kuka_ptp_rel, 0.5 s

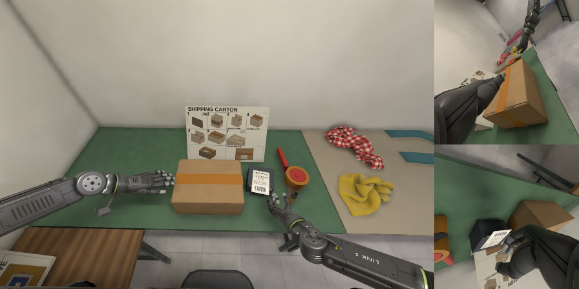R joints 1 62 -60 119 -47 -38 -21, 404 -234 928, 96 -24 -11, 12 78 -62, 22, tips 13 22 104, 20 56 105, 5 56 105, -8 34 56, -18 33 51. L joints 18 76 -50 116 102 -30 -53, 384 233 975, 8 -17 -98, -42 89 -19, 25, tips 47 -87 62, 23 -121 81, 4 -129 85, -15 -122 81, -34 -103 72. Torso joints 870. Base. Camera 129 2 1538, 66 1 -75, 2 -100 0

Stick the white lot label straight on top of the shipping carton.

R: PTP_REL {A1 5.20, A2 -15.46, A3 -8.44, A4 -9.05, A5 6.40, A6 -20.41, A7 -35.08}
R: GRIP(21.5)
L: GRIP(25.0)
